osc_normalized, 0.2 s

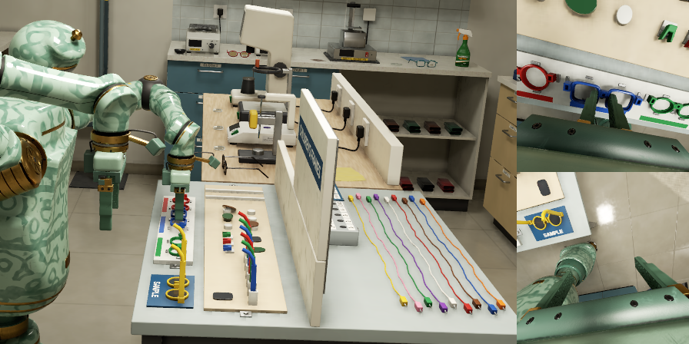R 286 -379 228, 0 0 -100, 0 -100 0, 110. L 404 184 35, 0 -1 -100, 1 -100 1, 20. Base. Camera 437 -1874 751, 7 96 -28, 100 -6 6

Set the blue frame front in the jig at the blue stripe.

[0.000, 0.000, 0.000, 0.000, 0.000, 0.000, -1.00, 0.002, 0.000, -0.027, 0.001, 0.007, -0.011, 0.77, 0.000, 0.000, 0.000]
